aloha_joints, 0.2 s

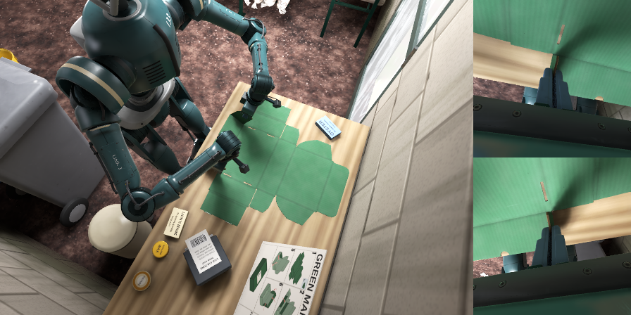R joints 52 37 -69 109 73 -100 66, 352 -131 884, -23 2 -97, 1 -100 -2, 3. L joints 48 32 -65 107 70 -105 68, 352 116 880, -24 0 -97, 1 -100 0, 2. Torso joints 445. Base. Camera 586 -478 1783, -19 40 -90, 91 42 0
[0.842, 0.557, -1.136, 1.862, 1.218, -1.828, 1.180, 0.02, 0.909, 0.643, -1.211, 1.899, 1.283, -1.742, 1.154, 0.02, 0.445, 0.000, 0.000, 0.000]

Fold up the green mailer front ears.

[0.915, 0.510, -1.200, 1.664, 1.357, -1.825, 1.099, 0.03, 0.935, 0.572, -1.224, 1.698, 1.383, -1.789, 1.048, 0.03, 0.444, 0.000, 0.000, 0.000]
